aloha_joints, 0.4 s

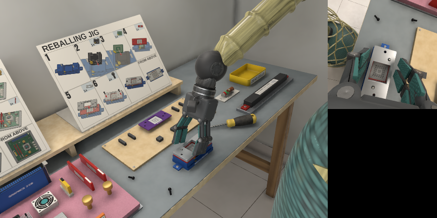R joints 136 37 46 133 124 35 -31, 511 -22 55, -4 42 -91, 99 13 2, 66. Torso joints 464. Camera 32 380 570, 70 -48 -53, -60 -79 -9
[2.375, 0.649, 0.795, 2.327, 2.169, 0.619, -0.544, 0.59, 0.464]

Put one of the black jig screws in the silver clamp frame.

[2.415, 0.625, 0.796, 2.328, 2.184, 0.622, -0.477, 0.59, 0.464]
